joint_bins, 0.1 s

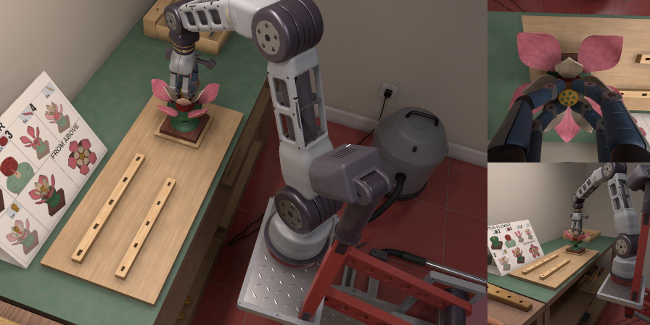R joints 33 18 104 0 57 -124, 727 -282 184, 0 -1 -100, -2 100 -1, 7, tips 19 -12 146, 18 12 145, -18 9 145, -18 -10 146. Torso joints 352. Base. Camera 356 687 1147, 11 -62 -78, -96 -28 9

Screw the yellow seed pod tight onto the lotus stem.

128 128 128 128 127 173 0 128 129 128 128 128 128 128 127 128 128 129 128 128 128 128 128
